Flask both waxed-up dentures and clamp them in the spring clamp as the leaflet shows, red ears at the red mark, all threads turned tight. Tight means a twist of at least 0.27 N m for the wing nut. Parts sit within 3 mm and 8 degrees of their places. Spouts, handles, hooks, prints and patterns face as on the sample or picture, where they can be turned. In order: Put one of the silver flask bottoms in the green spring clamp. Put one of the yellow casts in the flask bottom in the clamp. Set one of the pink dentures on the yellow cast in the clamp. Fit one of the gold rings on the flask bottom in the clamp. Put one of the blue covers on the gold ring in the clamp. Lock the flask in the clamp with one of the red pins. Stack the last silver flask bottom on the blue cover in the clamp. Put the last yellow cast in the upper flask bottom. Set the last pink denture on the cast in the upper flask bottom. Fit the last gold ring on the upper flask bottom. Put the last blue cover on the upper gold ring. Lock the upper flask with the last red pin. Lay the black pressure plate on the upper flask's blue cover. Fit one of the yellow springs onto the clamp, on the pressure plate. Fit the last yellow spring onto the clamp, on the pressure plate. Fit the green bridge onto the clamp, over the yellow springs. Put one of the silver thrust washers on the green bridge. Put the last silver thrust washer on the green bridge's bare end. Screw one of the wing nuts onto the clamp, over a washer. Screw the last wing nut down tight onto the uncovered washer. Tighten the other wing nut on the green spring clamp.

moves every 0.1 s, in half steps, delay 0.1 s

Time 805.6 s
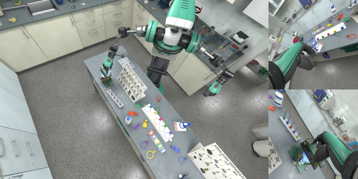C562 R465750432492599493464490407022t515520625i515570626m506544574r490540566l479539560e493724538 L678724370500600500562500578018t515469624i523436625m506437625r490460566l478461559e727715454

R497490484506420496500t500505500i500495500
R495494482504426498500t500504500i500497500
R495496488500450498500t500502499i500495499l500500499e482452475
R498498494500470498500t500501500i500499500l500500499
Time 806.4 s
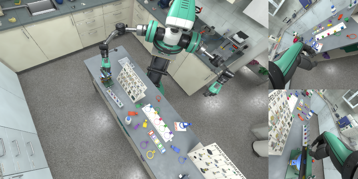C562 R465748428499600494527494404008t515530624i515563626m506544574r490540566l479539560e486708531 L679724370500600500562500578018t515469624i523436625m506437625r490460566l478461559e727715454

R494498496500480500500
R498500496500478498500
R500502494502476498500
R499500492504464500500
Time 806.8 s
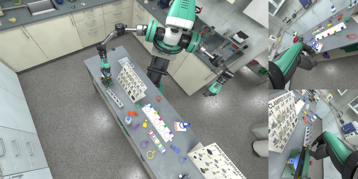C562 R464748427500600494541494409008t515530624i515563626m506544574r490540566l478539560e486709526 L678724370500600500562500578018t515469624i523436625m506437625r490460566l478461559e727715454

R499500486506448502500
R501500482506438502500
R501498480504434502500
R501498484504438500500
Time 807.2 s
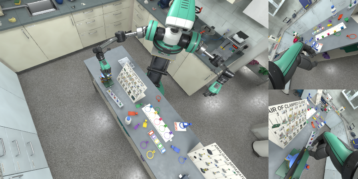C562 R464748425501600497569497428008t515530624i515563626m506544574r490540566l478539560e488717509 L678724370500600500562500578018t515469624i523436625m506437625r490460566l478461559e727715454

R501500488504448502500
R501502490504460502500
R500504494502472502500
R500504496502482502500
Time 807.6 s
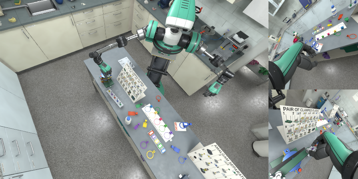C562 R464748422502600500591499459008t515530624i515563626m506544574r490540566l478539560e492714490 L678724369500600500562500578018t515469624i523436625m506437625r490460566l478461559e727715454

hold
hold
hold
R498502502
